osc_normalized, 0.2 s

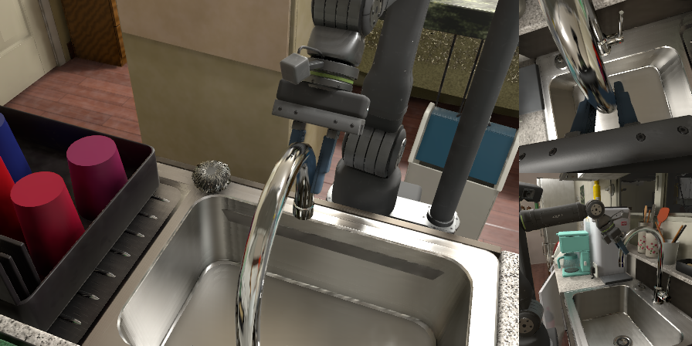R 62 437 1276, 1 58 -82, 100 -1 1, 26. Camera -57 911 1723, 26 -70 -67, -93 -36 0

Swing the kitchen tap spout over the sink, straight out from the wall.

[-0.030, -0.002, 0.000, -0.002, 0.004, -0.014, 0.73]
